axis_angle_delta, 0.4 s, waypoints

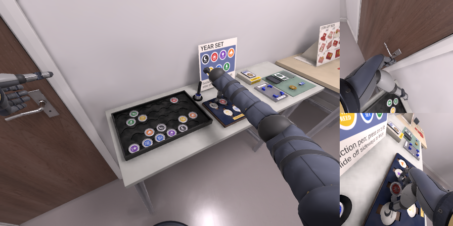R 697 -365 901, 0 -1 -100, 31 -95 1, 31, tips 16 15 108, 16 78 107, 7 45 63, -10 42 56, -22 41 51. L 483 321 1213, 89 -26 -37, -10 -91 40, 96, tips 15 12 123, 21 -106 124, 4 -106 125, -13 -107 122, -28 -104 102. Camera 130 -8 1424, 69 -7 -72, -10 -99 0

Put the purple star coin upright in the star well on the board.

right position: -2.2 3.9 4.7; rotation: 0.16 -0.07 0.98 2.5; gripper: 3.1; thumb: 0.0 0.0 -0.1; index: 0.0 0.0 0.0; middle: 0.0 0.0 0.7; ring: 0.0 -0.2 0.8; little: 0.1 -0.2 0.6
left position: 0.0 0.0 0.0
